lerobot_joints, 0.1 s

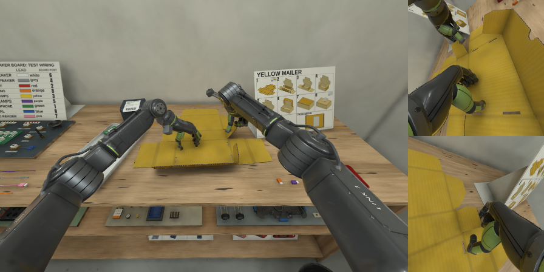R joints 83 4 -71 38 41 -87 73, 686 -131 50, -8 6 -100, 74 -66 -10, 28, tips 16 16 107, 16 76 107, 6 43 74, -10 40 66, -21 39 59. L joints 70 18 -56 58 81 -71 -38, 616 68 17, 1 0 -100, -39 92 -1, 52, tips 15 -14 124, 21 -81 126, 4 -81 125, -12 -81 122, -27 -83 109. Torso joints 302. Base. Head 0 39. Camera 104 1 482, 78 0 -63, 0 -100 0
{"right_j1.pos": 83.3, "right_j2.pos": 4.4, "right_j3.pos": -70.9, "right_j4.pos": 38.4, "right_j5.pos": 41.3, "right_j6.pos": -86.9, "right_j7.pos": 72.7, "right_grip.pos": 30, "right_thumb_x.pos": 15.7, "right_thumb_y.pos": 16.2, "right_thumb_z.pos": 106.8, "right_index_x.pos": 16.1, "right_index_y.pos": 76.3, "right_index_z.pos": 107.1, "right_middle_x.pos": 6.3, "right_middle_y.pos": 42.8, "right_middle_z.pos": 73.8, "right_ring_x.pos": -9.8, "right_ring_y.pos": 40.1, "right_ring_z.pos": 65.8, "right_little_x.pos": -21.2, "right_little_y.pos": 38.9, "right_little_z.pos": 59.4, "left_j1.pos": 69.8, "left_j2.pos": 18.3, "left_j3.pos": -56.0, "left_j4.pos": 58.0, "left_j5.pos": 81.0, "left_j6.pos": -71.1, "left_j7.pos": -38.2, "left_grip.pos": 54, "left_thumb_x.pos": 15.2, "left_thumb_y.pos": -14.2, "left_thumb_z.pos": 124.3, "left_index_x.pos": 21.1, "left_index_y.pos": -80.9, "left_index_z.pos": 125.7, "left_middle_x.pos": 4.3, "left_middle_y.pos": -81.3, "left_middle_z.pos": 125.5, "left_ring_x.pos": -12.4, "left_ring_y.pos": -81.1, "left_ring_z.pos": 121.7, "left_little_x.pos": -27.2, "left_little_y.pos": -82.8, "left_little_z.pos": 109.1, "t1.pos": 301.9, "forward.pos": 0.0, "left.pos": 0.0, "turn_left.pos": 0.0, "pan.pos": 0.1, "tilt.pos": 38.9}

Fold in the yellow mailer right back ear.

{"right_j1.pos": 81.0, "right_j2.pos": 6.9, "right_j3.pos": -70.6, "right_j4.pos": 39.2, "right_j5.pos": 40.5, "right_j6.pos": -84.7, "right_j7.pos": 71.9, "right_grip.pos": 29, "right_thumb_x.pos": 15.5, "right_thumb_y.pos": 16.3, "right_thumb_z.pos": 106.4, "right_index_x.pos": 15.7, "right_index_y.pos": 75.5, "right_index_z.pos": 106.7, "right_middle_x.pos": 6.3, "right_middle_y.pos": 43.8, "right_middle_z.pos": 74.8, "right_ring_x.pos": -9.8, "right_ring_y.pos": 40.2, "right_ring_z.pos": 65.6, "right_little_x.pos": -21.1, "right_little_y.pos": 38.9, "right_little_z.pos": 60.1, "left_j1.pos": 68.6, "left_j2.pos": 17.9, "left_j3.pos": -57.2, "left_j4.pos": 56.6, "left_j5.pos": 80.2, "left_j6.pos": -70.9, "left_j7.pos": -38.9, "left_grip.pos": 53, "left_thumb_x.pos": 15.9, "left_thumb_y.pos": -15.9, "left_thumb_z.pos": 124.5, "left_index_x.pos": 22.0, "left_index_y.pos": -79.6, "left_index_z.pos": 126.2, "left_middle_x.pos": 3.3, "left_middle_y.pos": -83.0, "left_middle_z.pos": 126.4, "left_ring_x.pos": -12.5, "left_ring_y.pos": -80.9, "left_ring_z.pos": 121.7, "left_little_x.pos": -27.2, "left_little_y.pos": -82.8, "left_little_z.pos": 109.1, "t1.pos": 301.3, "forward.pos": 0.0, "left.pos": -0.1, "turn_left.pos": 0.0, "pan.pos": 0.2, "tilt.pos": 39.1}
